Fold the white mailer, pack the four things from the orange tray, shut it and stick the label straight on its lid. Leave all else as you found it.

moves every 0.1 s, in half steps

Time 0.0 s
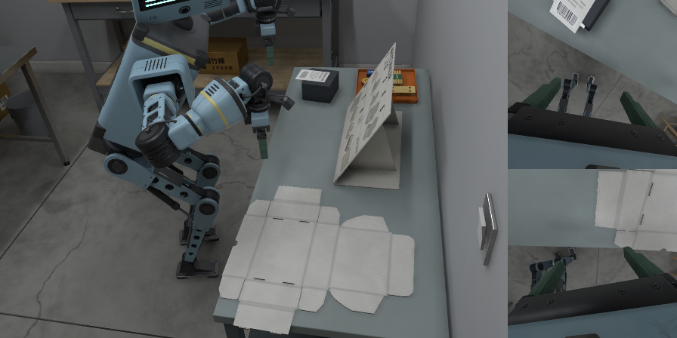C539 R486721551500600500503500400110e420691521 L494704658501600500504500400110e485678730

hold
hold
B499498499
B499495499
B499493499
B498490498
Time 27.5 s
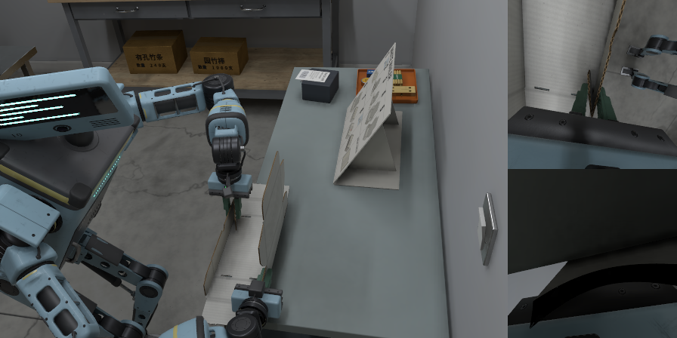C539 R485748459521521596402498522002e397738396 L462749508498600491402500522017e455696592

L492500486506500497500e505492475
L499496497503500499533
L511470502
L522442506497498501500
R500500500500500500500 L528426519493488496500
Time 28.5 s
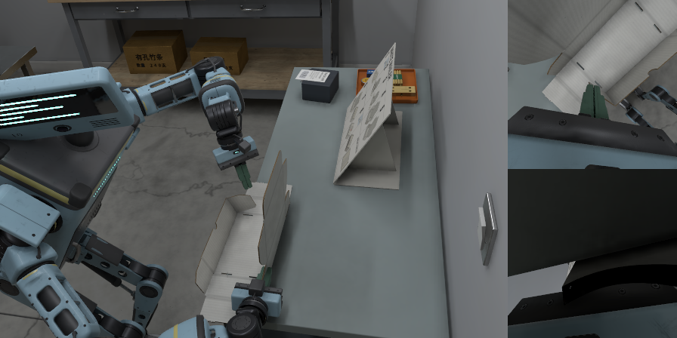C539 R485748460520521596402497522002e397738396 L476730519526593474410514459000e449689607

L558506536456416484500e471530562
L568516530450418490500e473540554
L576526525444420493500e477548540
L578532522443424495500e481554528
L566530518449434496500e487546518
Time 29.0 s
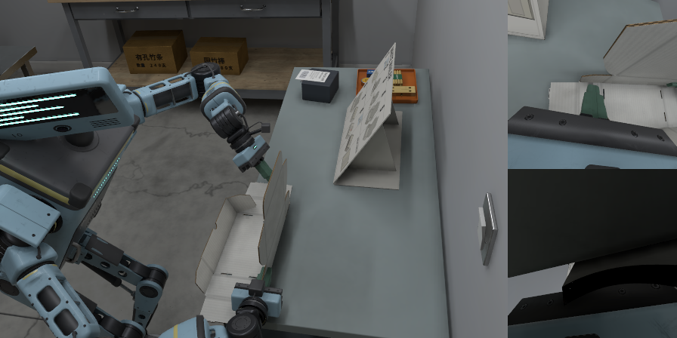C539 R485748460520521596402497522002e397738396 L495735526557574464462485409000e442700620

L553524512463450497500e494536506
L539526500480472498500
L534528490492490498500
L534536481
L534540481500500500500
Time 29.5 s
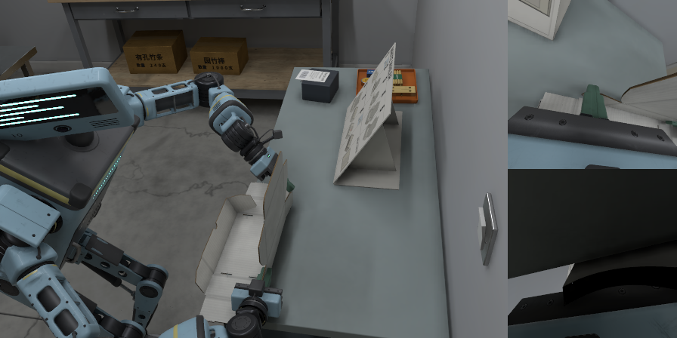C539 R485749460520521596402497522002e397738396 L506742525565567465479472406000e443708618

L504538489501502505500
L470530499500504512500
L447514495498508520500
L439504485498510527500
L441500475497512537500e508480491
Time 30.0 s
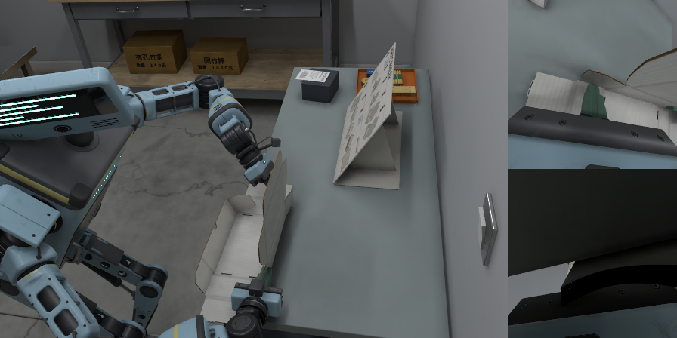C539 R485748460520521596402497522002e397738396 L495748522550577461478467408000e443709618

L445498463497516545500
L454498452504514537500
L463502444512508523500
L484502440512500503500
L503502439505496487500
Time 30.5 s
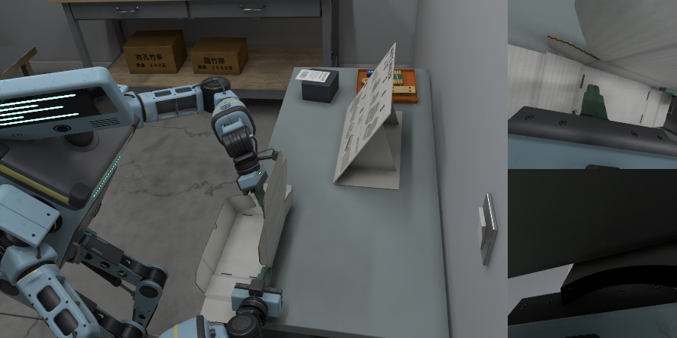C539 R485748460520521596402497522002e397738396 L487748508532587463479469407000e450706605

L516502449498494483500e517498454
L521500464496496486500
L515498481498498492500
hold
hold
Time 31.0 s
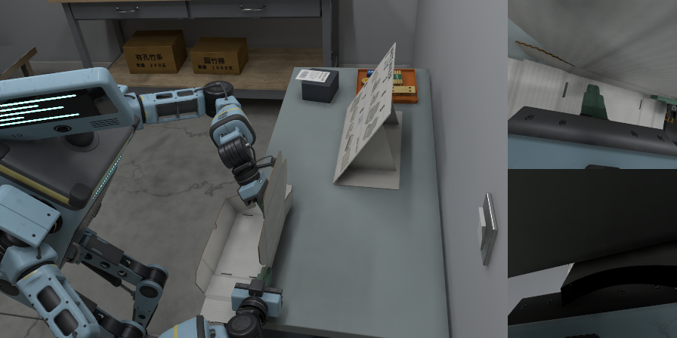C539 R485748460520521596402497522002e397738396 L490748501540584463479469407000e453706598

L498496503
L487478511
L474458522
L464442542501500503500
L463436564498502508500
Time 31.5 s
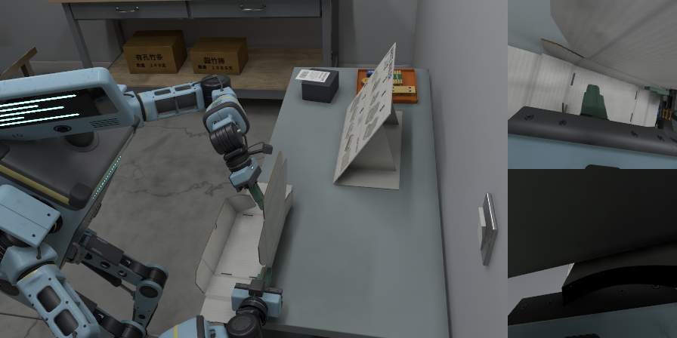C539 R485748460520521596402497522002e397738396 L484738508539584462479468408000e451702603

L465452584492506518500
L468476599487510527500e444494601
L471494606484512532500
L474504605482512531500
L483526601483510525500
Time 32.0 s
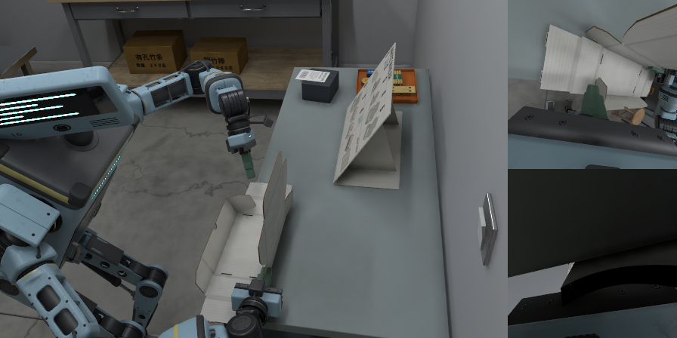C539 R485748460520521596402497522002e397738397 L476734535514585449480452415000e436702629

L490546596483508518500
L494556594482506515500
L496556590481506512500
L497548577485504510500
L498538559489502507500
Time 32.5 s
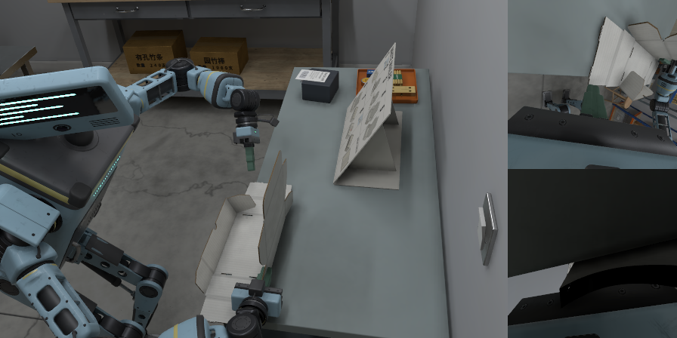C539 R485748460520521596402497522002e397738397 L475748558501577436483437424000e417706645

L498522531
L500508512499502502500
hold
hold
L526488483496498500500
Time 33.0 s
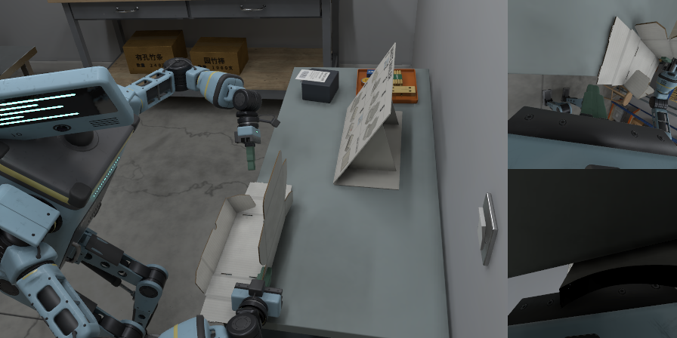C539 R485748460520521596402497522002e397738397 L475750561499575434483435426000e414706646

L553478464488496500500e540508475
L578474446484496500500e558510460
L592474433480496498500
L596488422482496499500
L595506416485494498500
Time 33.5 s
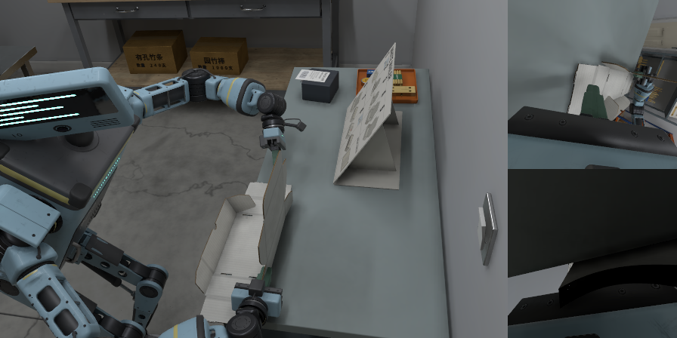C539 R485748460520521596402497522002e397738396 L497745543502565424485425436000e431711633

L593514411485494498500
L585516413485494498500
L551514416489496498500e541518429
L517508422e525506452
L497502438e514502471
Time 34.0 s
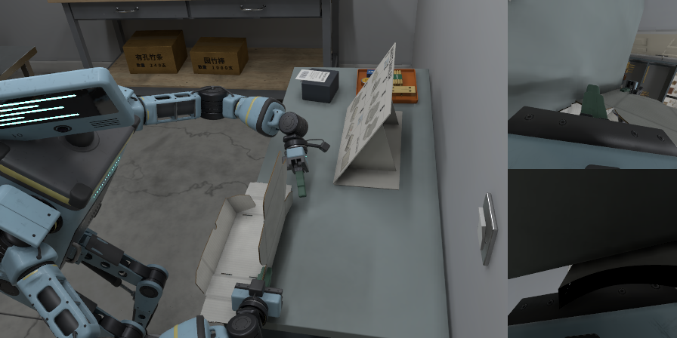C539 R485748460520521596402497522002e397738396 L511748521504557418486419443000e445717612

L487504458e505502487
L482500492e493500512
L473496519e483496534
L454498527504498498500
L437500517513498494500
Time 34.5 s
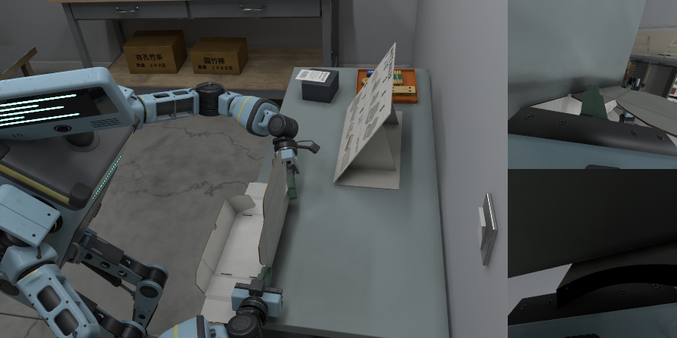C539 R485748460520521596402497521002e397738396 L503748521507559420486421440000e442716617

L430504497535498488500
L432502477555496481500
L442502460564494477500
L453504445563494474500
L475504435543492474500e548456410
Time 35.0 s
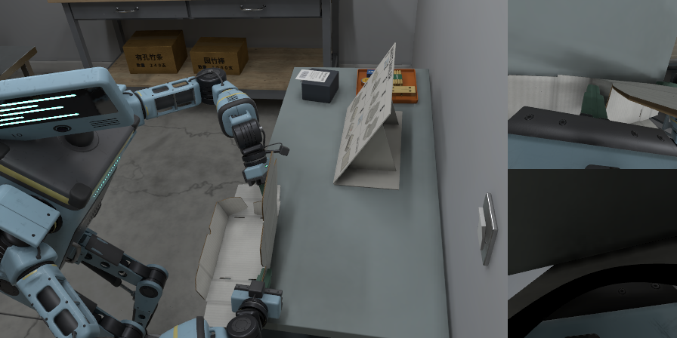C539 R485749459520521596402497521003e397738396 L488748513526587458478463410000e447702613

L493502429519492476500
L510500439505494480500
L521502456501496487500
L517502475500498493500
hold
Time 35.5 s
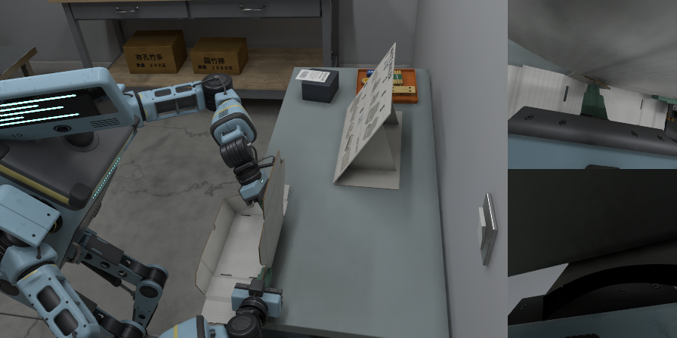C539 R485748459520521596402497522002e397738396 L490748501539584463477469408000e453699598

hold
L499496502
L488480509
L475458520
L466440543499500502500
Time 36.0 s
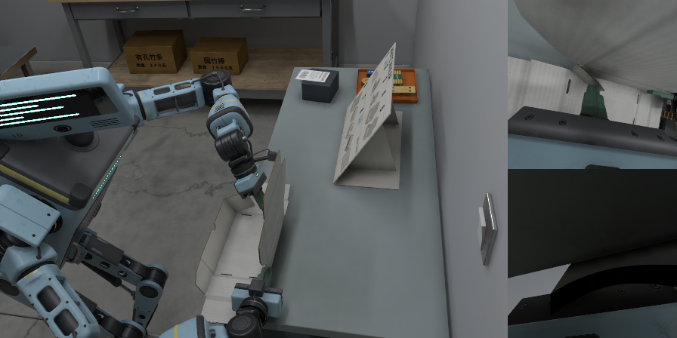C539 R485748459520521596402497522002e397738396 L487742504539584462477469408000e452698601

L466434563497502505500e472464569
L466452582493506517500
L469474598488510528500
L472492604484512532500
L474504605484512532500
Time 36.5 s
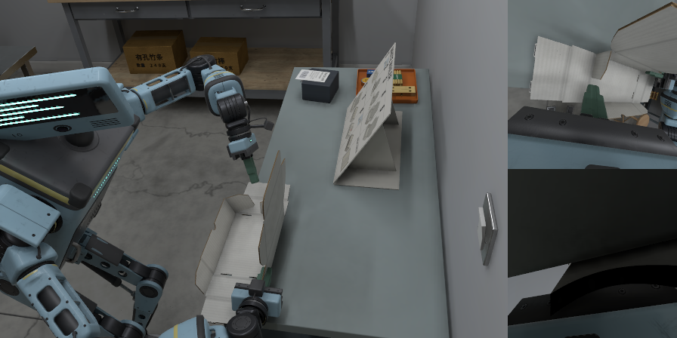C539 R485748460520521596402497521002e397738396 L478733529519586452478456413000e440695624

L482526603482510527500
L492544597482508519500
L496556595482506515500e431522559
L496558590483506513500e433516551
L496550579485504510500e446512538
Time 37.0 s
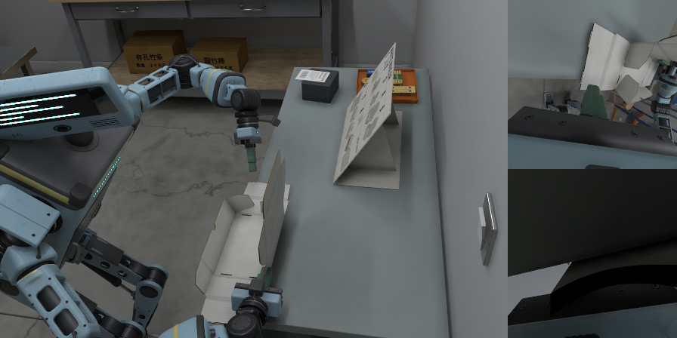C539 R485748460520521596402497521002e397738396 L476746554502578438481439423000e421702642

L499540562489504507500
L500524537
L500508512499500502500
L500500500
hold
L500502500
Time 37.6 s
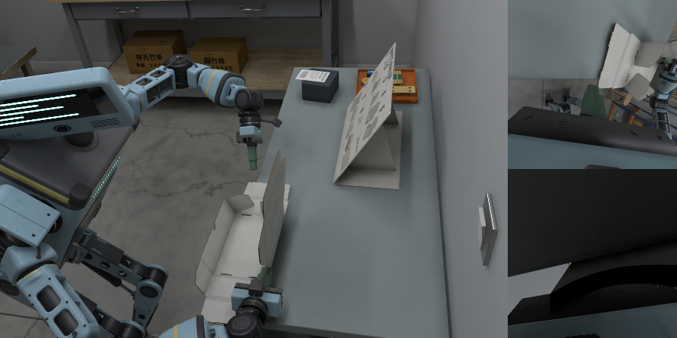C539 R485748460520521596402497521002e397738396 L476750561499576435482436425000e416703645

L495518493
L489538482500498500500
L486552469
L486552460
L488524461500498500500
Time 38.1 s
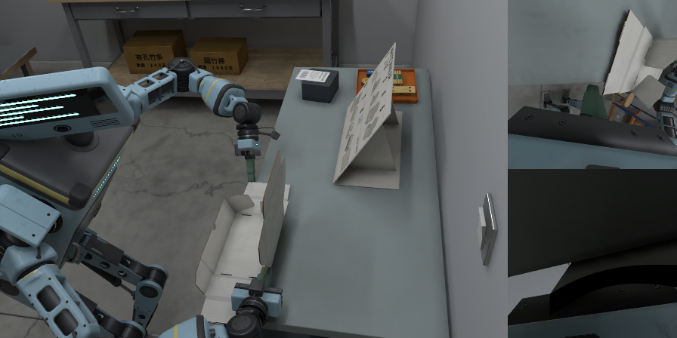C539 R485748460520521596402497522002e397738396 L473760555499576435483436425000e418706644

L491486467
L497454477
L502440480
L508436474
L513442470499500502514e526480483
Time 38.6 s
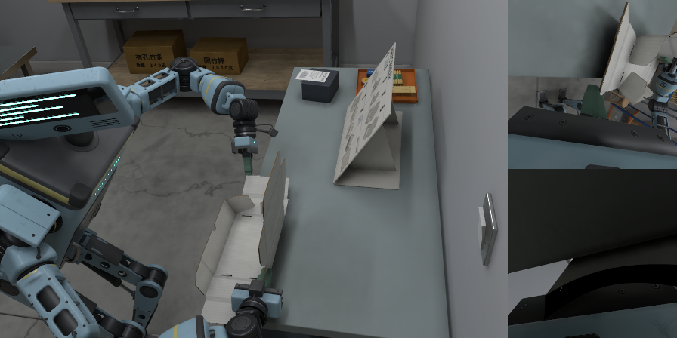C539 R485748459521522595403497522002e397738396 L473750548500576435483436425000e421704642

L512452468498486511506e521480487
L509464468497468521523
L504476470496454528500
L500482472496446530534
L492488470496442530500
